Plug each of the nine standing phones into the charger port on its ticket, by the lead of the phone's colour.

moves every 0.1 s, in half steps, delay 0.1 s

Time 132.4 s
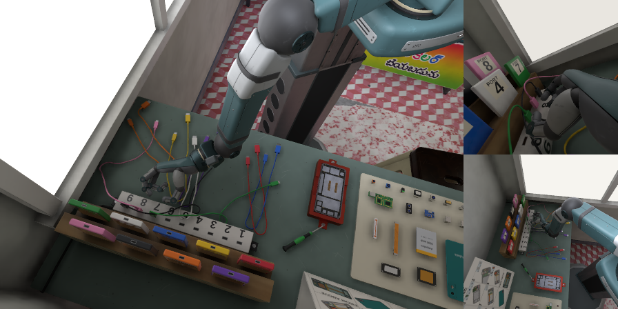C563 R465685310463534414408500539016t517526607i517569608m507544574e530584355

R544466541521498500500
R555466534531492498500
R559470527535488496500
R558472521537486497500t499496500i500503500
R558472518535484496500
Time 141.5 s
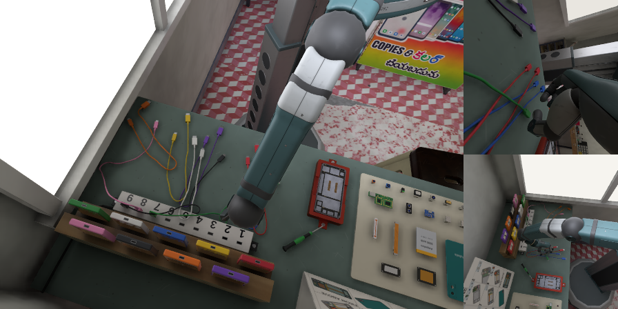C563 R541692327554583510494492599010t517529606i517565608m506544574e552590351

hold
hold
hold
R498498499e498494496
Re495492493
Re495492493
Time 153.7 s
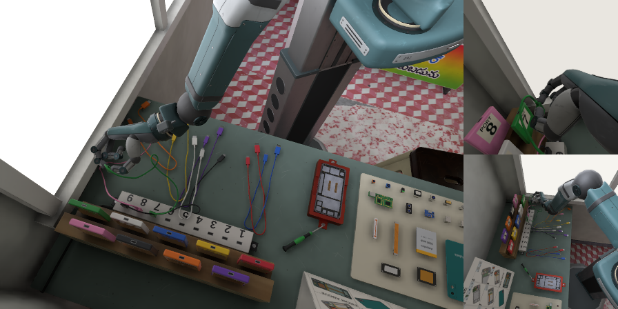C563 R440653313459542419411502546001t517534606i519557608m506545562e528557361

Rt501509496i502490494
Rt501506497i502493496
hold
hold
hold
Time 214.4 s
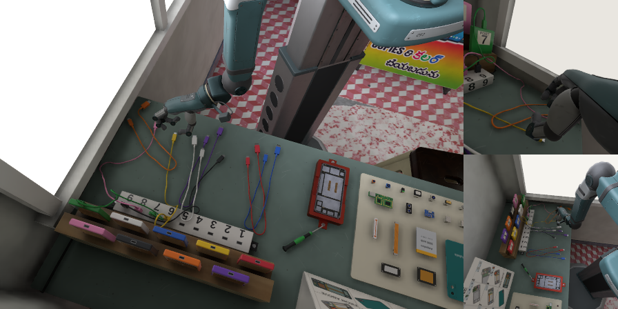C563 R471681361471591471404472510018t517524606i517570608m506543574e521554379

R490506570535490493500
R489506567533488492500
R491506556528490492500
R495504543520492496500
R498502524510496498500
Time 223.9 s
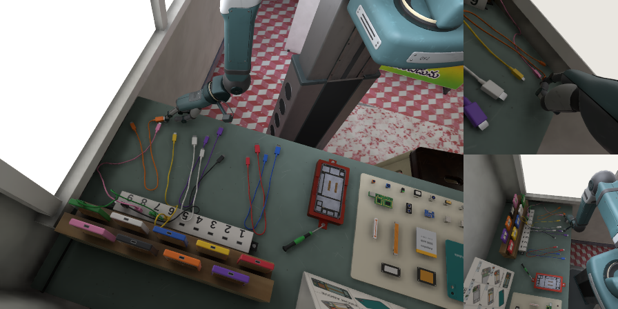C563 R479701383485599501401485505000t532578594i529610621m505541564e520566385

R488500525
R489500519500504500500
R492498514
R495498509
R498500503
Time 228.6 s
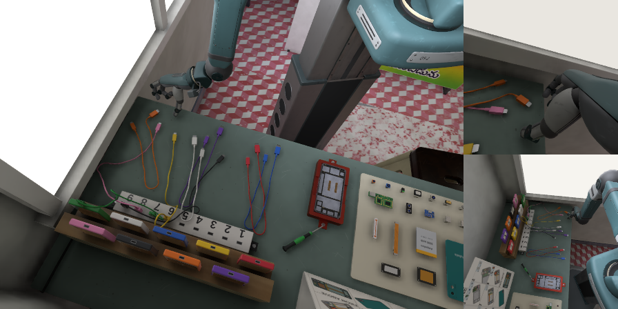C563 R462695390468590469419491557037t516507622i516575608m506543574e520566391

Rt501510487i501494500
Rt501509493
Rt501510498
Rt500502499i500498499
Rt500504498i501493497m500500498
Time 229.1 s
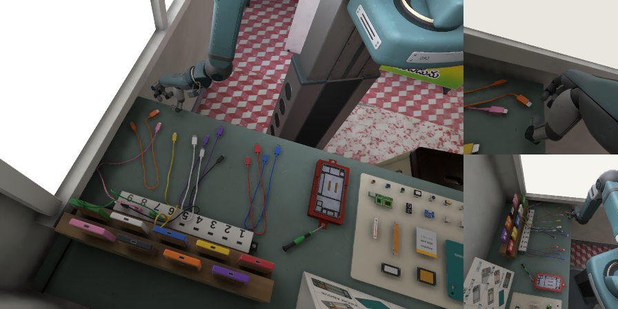C563 R462695390468590469419491557017t517523607i517567608m506543574e520566391

Rt500502500i500499500m500500501
Rt501503501i500501501m500500501
R497502498499500502500t501501500i500501500m500500501
R487504490496502502500t501502500i500502500
R477506484494502503500t500501500
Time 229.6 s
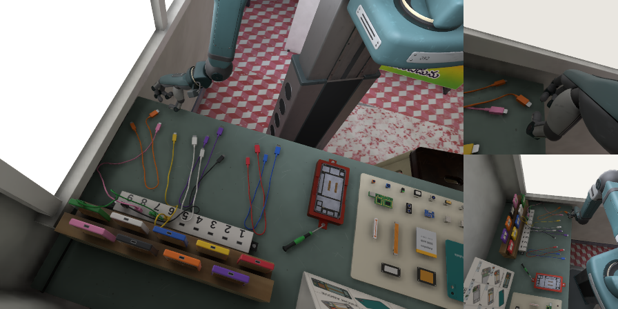C563 R461696390467589468419491558013t518526606i518565607m506543574e520567390

R470506480493502505500
R467508477492504507500
R465512476489504507500
R470514480492504507500
R482516487495502504500
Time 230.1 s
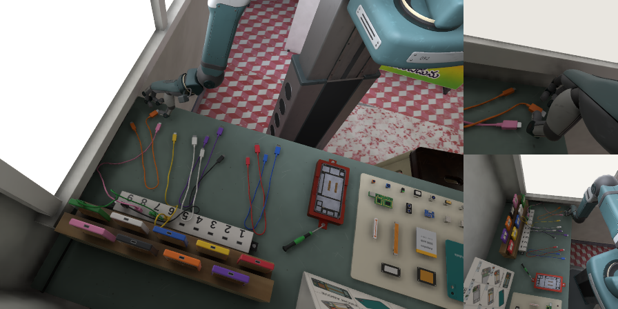C563 R453698384462584462421492561013t517527607i518567607m506543574e520573387

R493518496
R498516499
R500512500
R500508500
R500506500
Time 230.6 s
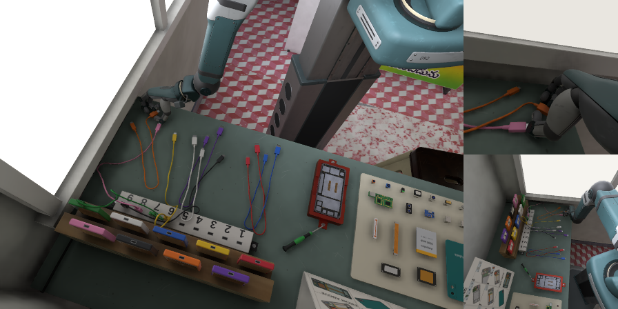C563 R451702383461583461421492561013t518527606i518567607m506543574e521577386

hold
hold
Rt499504500i500496500
hold
Ri500495500
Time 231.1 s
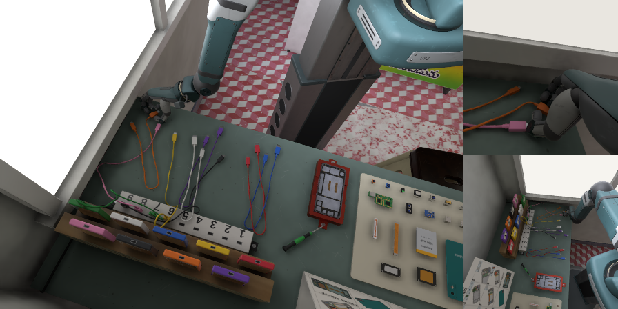C563 R451702383461583461421492561011t518529606i518565608m506543574e521578386

R501504503t500503501i501495500
Ri501495500
Ri500495500
Rt499498500i500499500
Rt499500499i500499499m500500499
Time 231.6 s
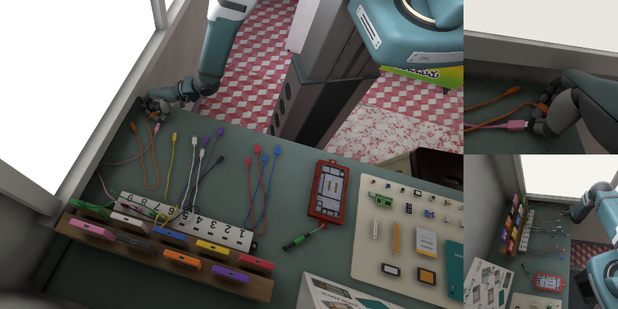C563 R451702383461583461421492561005t519531606i518560608m506543574e521578386

Rm500500497
Rt499502500i500498499m500500497
Rm500500497
Rm500500497
hold
Ri501497499
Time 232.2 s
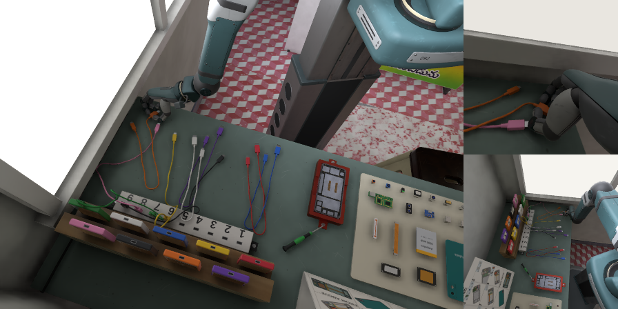C563 R451702383461583461421492561004t519532606i518560608m506543569e521578386

R509504505
R519504511500502500500
R527502513
R528502511501502498500
R517504507508494493500
R505506503519484488500
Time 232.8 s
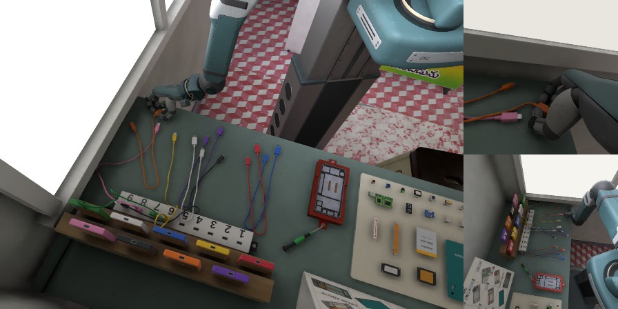C563 R456702385461584462422492562004t519533606i519560608m506543569e521576388

R502506501524478486500
R503504499524476486500
R503504499526474487500
R503504499526474487500
R503506499525474489500
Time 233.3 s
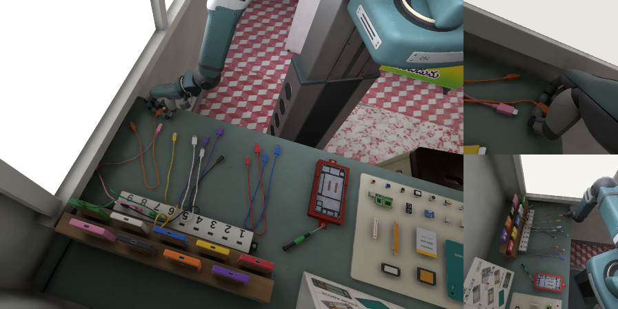C563 R457702386480595477409490540004t520533606i519560608m506543569e520572388

R503506499524474491500
R503506499525472493500
R501506498525472493500
R501506498525472496500
R503506499525472496500
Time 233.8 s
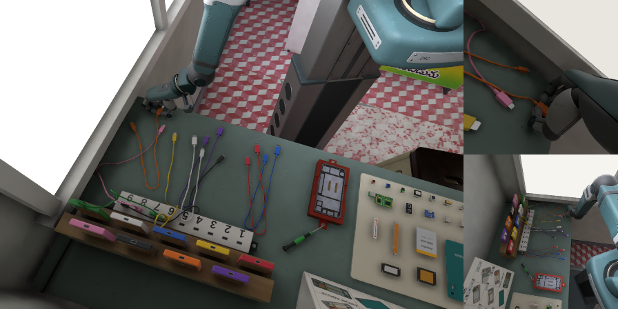C563 R457702387489599493402490517004t520533606i519560608m506543569e520570387

R502506501524472498500
R500504500526472499500
R501504498525472500500
R501506498525472500500
R503506499526472503500
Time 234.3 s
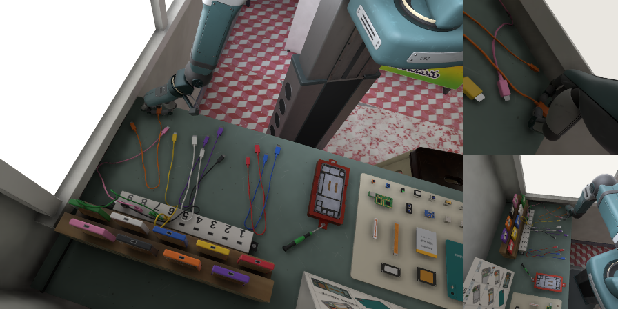C563 R457702387489599513401490490004t519533606i519560608m506543569e520569385

R503506499525472505500
R503506499527472506500
R503506499526474508500
R503506499526474508500
R503506499526474510500
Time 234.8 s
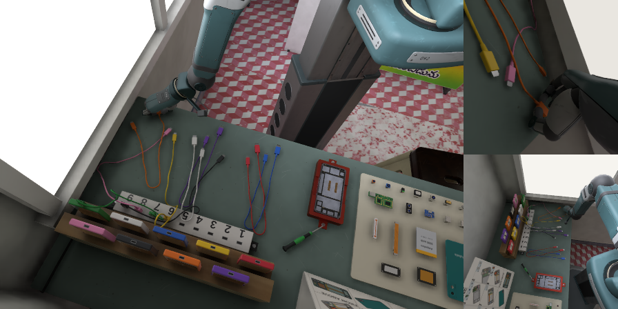C563 R456702388477592533408491461004t518533605i519560608m506543569e520570384

R503506499527476513500
R502506501525478512500
R502506501517486507500
R502506501507494504500
hold
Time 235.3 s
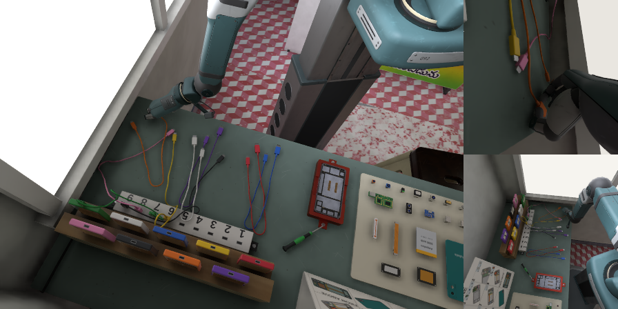C563 R456701388464583543416492447003t518533605i519560608m506543569e520573383

hold
hold
Rt501501500i501494497
Rt501504499i501492496m500501498
Rt501506498i501490495m500500497
Rm500500497
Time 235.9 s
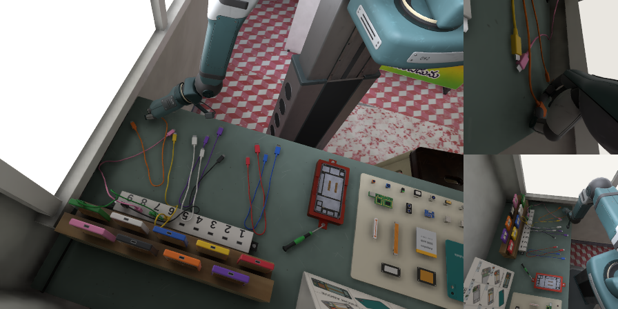C563 R456701388464582544416492446003t517533605i518560608m506544566e520573383

Rm500500497
R500502500
R502480497498500499500
R506456490495502501500m500501499
R513450473485508503500t500504498i501493496m500501499
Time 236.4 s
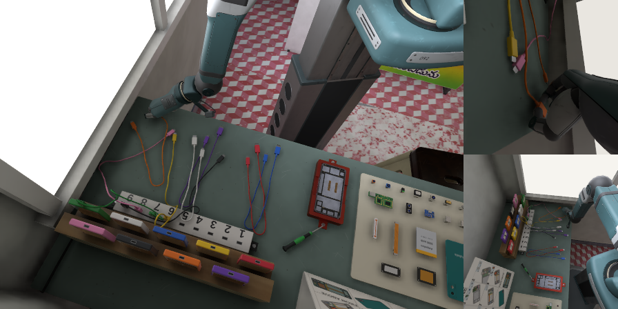C563 R457697387464583542416491447004t518533606i518559608m506544564e520568382

R520460456473514503500t500502499i501496498
R522472450468516505500
R522480450468516505500
R524486449468514504500t500503498i501495497
R525486448468514504500t500502499i501496498
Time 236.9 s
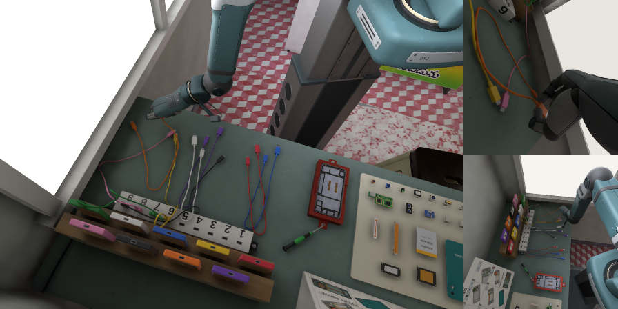C563 R463689372465592520410473466004t518533606i518559608m506545563e520561376

R524488447467514502500
R523490448467514502500
R525492448467512502500
R525490448465512501500
R523490448466512499500i500496498
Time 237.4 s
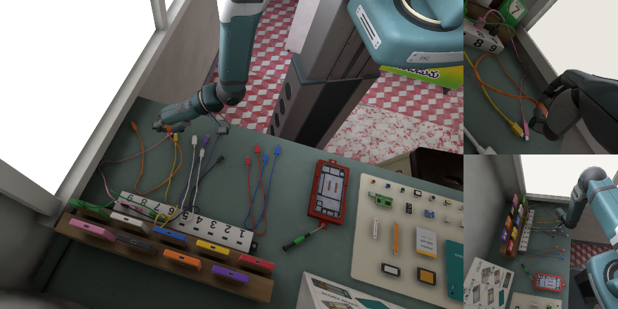C563 R469687359465594498407465485004t518533607i519559608m506545563e520559369

R524492449466512499500
R524494449466510499500
R525494448466510499500t500503498i501495497
R525494448465510496500t500502499i501496498
R524494447465510496500t500503498i501495497
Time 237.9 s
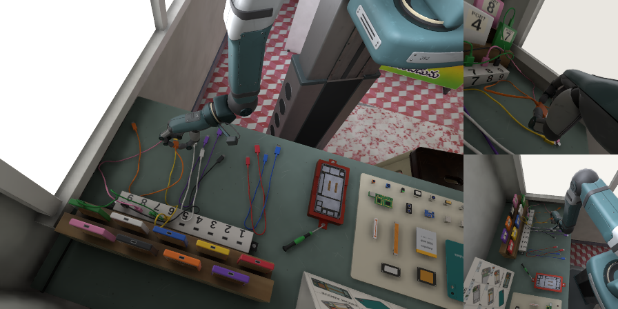C563 R475685345465589472406466506004t518533607i518559608m506545563e522560361

R523494448465508496500t500502499i501496498
R524494449465508496500t500503498
R524494449465508496500t500502498
R525494448465508494500
R524496447466506492500t500502499
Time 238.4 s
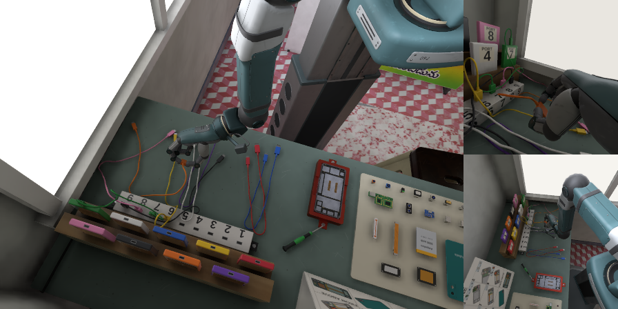C563 R482682330466578447406475524004t518533606i519559608m506545563e524563353

R523496448466506492500
R523496448466506492500
R524494447466504492500
R524496447467504490500
R524496449467504490500
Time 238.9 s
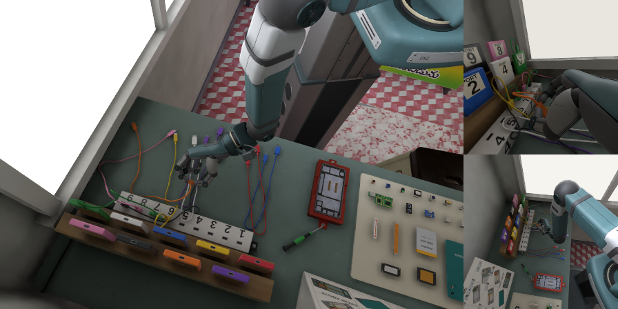C563 R488681316468560427406492534004t519533606i519559608m506545563e528566344

R518496460473502491500
R514498471481502494500
R507498483489500496500
hold
hold
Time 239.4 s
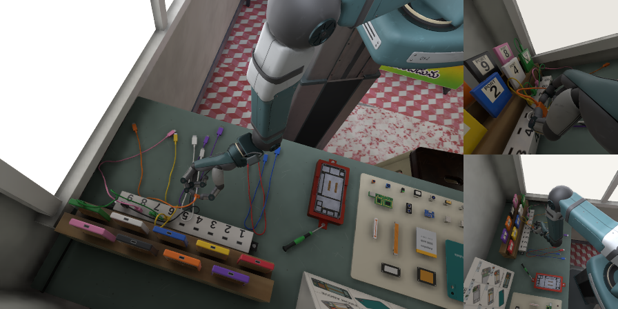C563 R491680309470550419407502536004t519533606i519559608m506545563e530568340

hold
R495502485493498508500t501505497i501494497m500500501
R487502467487496515500t501508496i501491496
R479504451480496519500i501491495
R474506444476496521500t500509496i501490495m500500499
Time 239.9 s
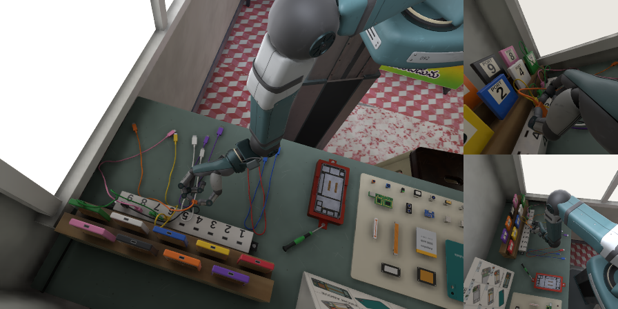C563 R488680302467539414406497534004t519533606i518559608m506545564e531574338

R471514449478496522500t500510495i502489495
R469522462482498520500t501513493i503487493
R478530483489500512500t501515492i503486492
R487530502t501517491i502484490
R495518509t502516491
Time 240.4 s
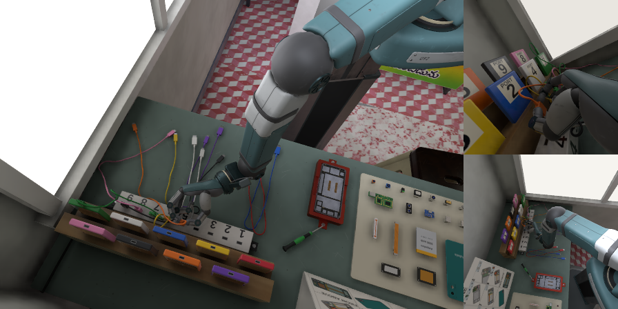C563 R482685294464523409407489534004t518533607i519559608m506545563e536592338

Rt502512494i502488493m500501499
Rt501509495i502490494
hold
hold
hold
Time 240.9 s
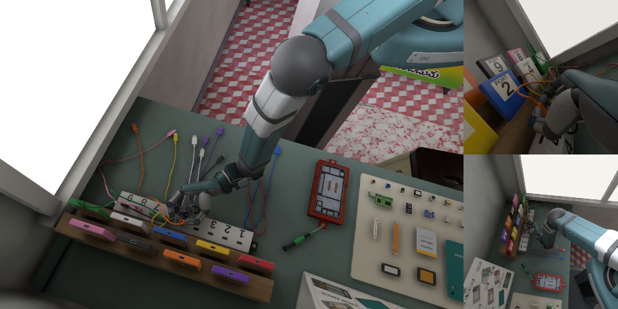C563 R482686294464523410407489534005t519533607i518559608m506546562e536592338

hold
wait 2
R498502499503500506500
R498504499504500514500
R500504500
R502502501501500503500
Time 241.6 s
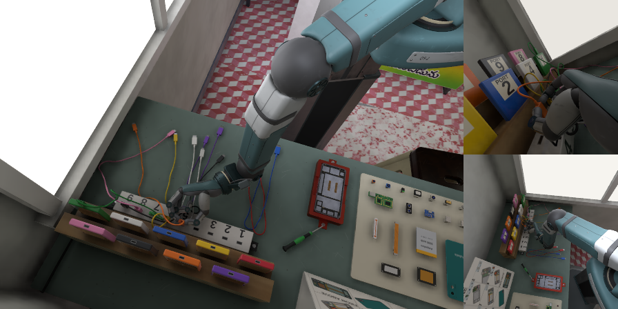C563 R481686294463522410407483534005t519533607i518559608m506546562e537595339

hold
hold
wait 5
R500504500
R500506500
R500506500
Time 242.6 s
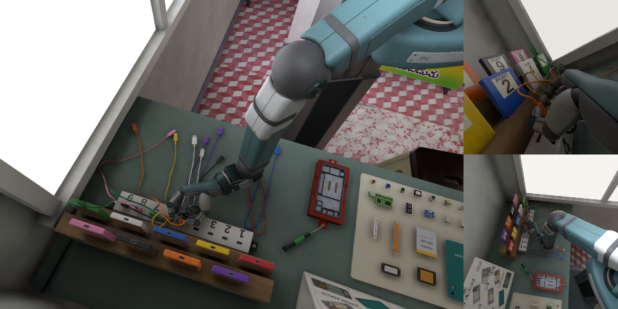C563 R481687294463522410407482534005t520533607i518559608m506546562e537596339

R500506500
R500506500
R502508501t499511494i502489494m500499501
R503508499t499513493i503487493
R503510499t499515492i503485491
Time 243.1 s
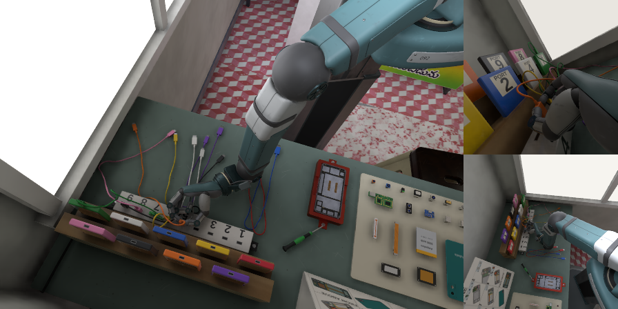C563 R482688294463522410407482533004t520533607i520558608m506545563e537597339

R500508500t500517490i502483489
Rt500519489i499482488
Rt501521487i502480486
hold
hold
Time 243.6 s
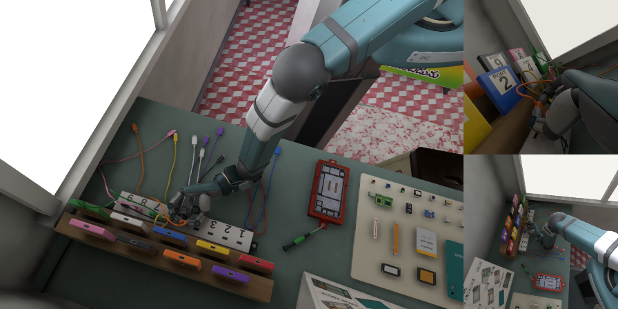C563 R482689294463522410407482534004t519533607i519558609m506545563e537597339

hold
hold
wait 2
R500500500
R499498502t501517490i503484489m500500502
Rt500508496i501494496m500499507
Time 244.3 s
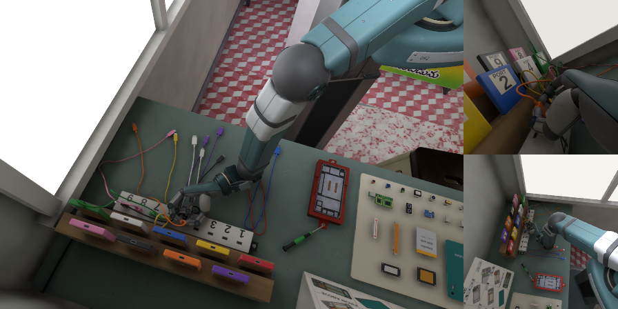C563 R482689294463523410407482534004t519533607i519558609m506545563e537597339

Rt499500499i500502499m500500508
Rt499499499i500504499m500500506
Ri499504499m500500505
Rt498499500m500499505
Rm500500502
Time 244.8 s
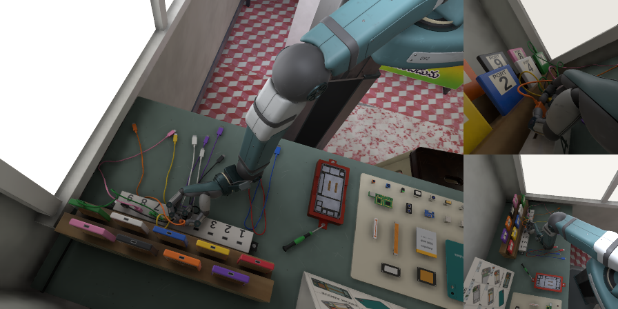C563 R482688295463522410408482534006t518532606i518562607m506544572e537597339

Rt499500500m500500501
Ri500499500
hold
R499496497499500495500t500499500i500501500
R499490497496500486500
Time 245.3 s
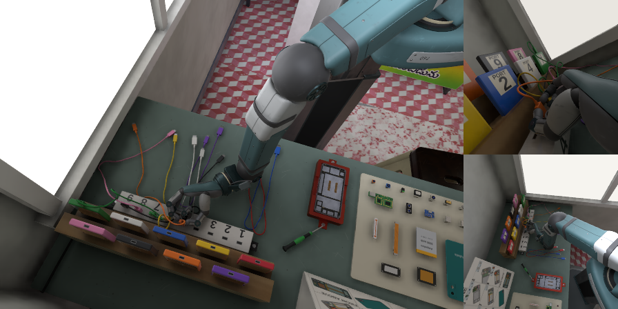C563 R481688295463523410407485534007t517531606i518563607m506543574e537596339

R501486498493502480500t500499500
R502484497492502477500
R502488497494502483500
R501494498496500491500
R502500501499500497500
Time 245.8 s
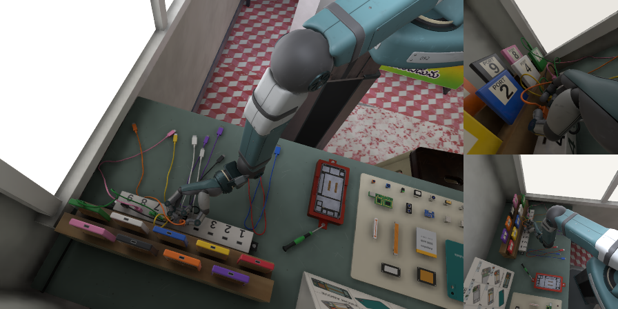C563 R482685294466523409406501535009t517530606i518564607m506544574e535588337

R500500500
Rt500505500i500496500
hold
Ri500496500
Rt501502500i501496500
Ri501496500
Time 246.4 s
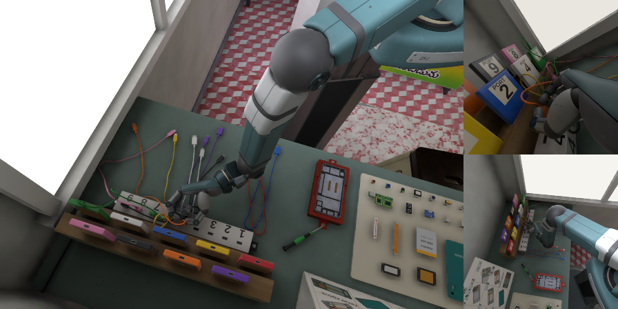C563 R482685294466523409406500535002t517535606i518560607m506544574e535588337

Rt500497500i500495500
Rt500496500i500495500
Ri500495500
Rt500499500i500499500
Rt501505498i501497498m500500499
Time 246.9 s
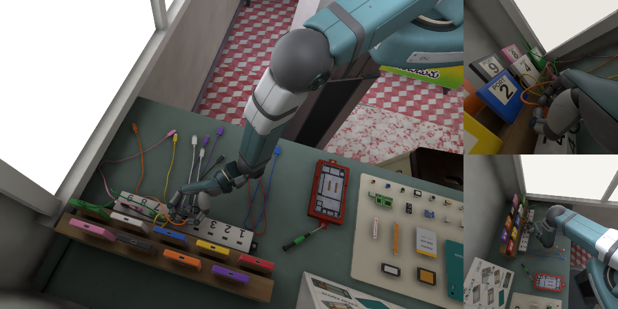C563 R482685294466523409406500535001t518532606i519553608m506544574e535588337

Rt501511496i502493495m500500497
Rt502515493i503488492
Rm500500497
Rt501509496i501491495m500500497
R500502500t500506498i501493497m500500497
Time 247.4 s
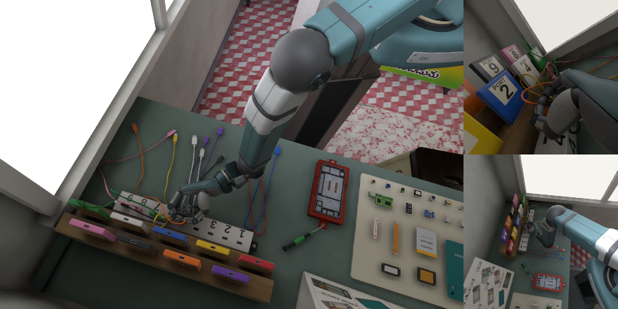C563 R482685294466523409406500535000t518538605i519552607m506544571e535588337

R498502499t500504499i501495498m500500497
R496504500t500502500i501497499
R494506499t500503499m499500500
R496510500m500500502
R498512499
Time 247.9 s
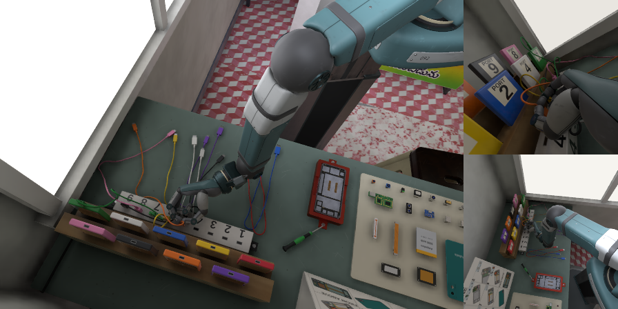C563 R481685294465523409407500536000t519537606i520552608m506544568e535589337

R500514500i500496498
R502516501t499505498i500495497
R502516501
R502516501
Rt499506497i501493496m500500499
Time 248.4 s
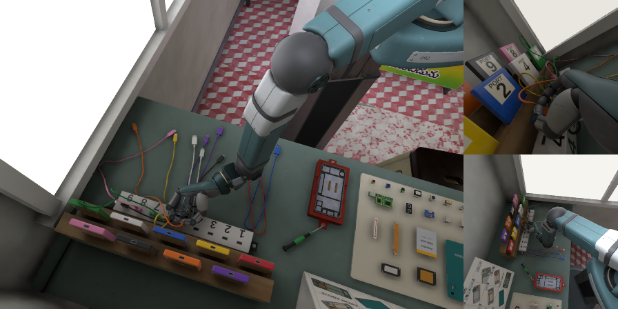C563 R480687294465523409407500536000t519537606i519552608m507544569e536591338

hold
Rt499507496i502492495
hold
Rt499509496i502491495m500500499
R503512502t499507497i501493496
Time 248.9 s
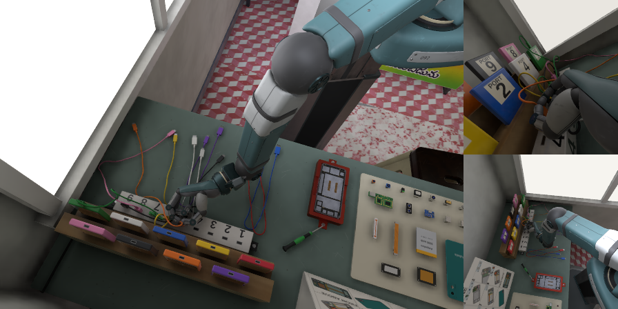C563 R480687294465523409407500536000t520537605i519552608m507544568e535591338

R503504502t499503499i501499498m500500502
R503500499t498498500i499506499m500501504
Rt498496501i499509500
Rt498495501i499509500m500500502
Rt498495502m499500502
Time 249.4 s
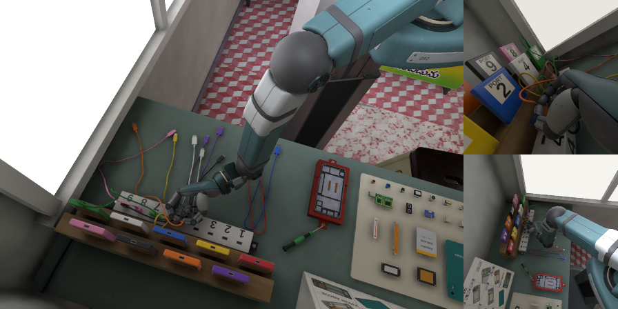C563 R481687294466523409407500535002t518535606i519558607m507544572e535590338

Rt499497501i499505501
R502498513500502500500t500499500i499504502m500500502
R510494538503504499500t501501499
R516488557512506500500i500500501m500499501
R514484568525506500500t500501500i500498500
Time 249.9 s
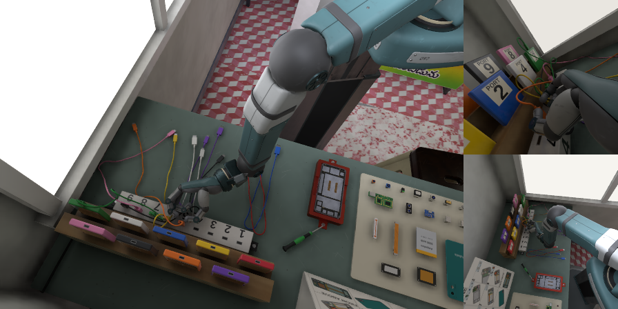C563 R482686299463525410407500538006t518533606i518563608m506544574e533587340

R510484568534504501500
R508486562537502500500
R507488557537500500500t500494501i500505500
R503490555536500497500
R503492555536498497500t500495500
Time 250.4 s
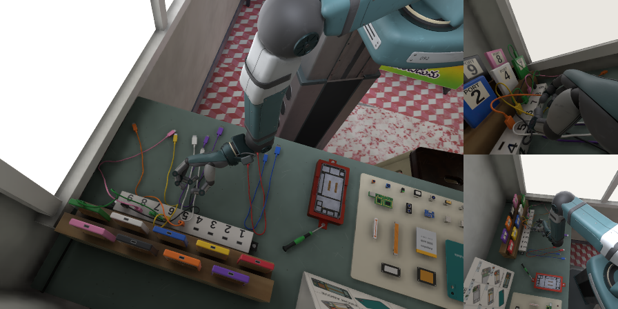C563 R485683317461551424408487538008t517530607i518564608m506543574e527573347

R503492555537498496500i499502499
R503496555535496495500
R503498555535496495500
R503502555536494493500
R503506555534494492500
